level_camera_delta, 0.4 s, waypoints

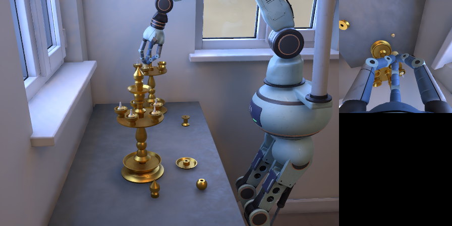R -99 361 1428, -31 95 8, -83 -31 46, 2, tips 0 -8 146, 8 4 147, -8 4 147. Base. Camera 648, 0 39 92, 100 1 0

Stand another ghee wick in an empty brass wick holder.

R549494575501512500498t500502499i494498497m506497497
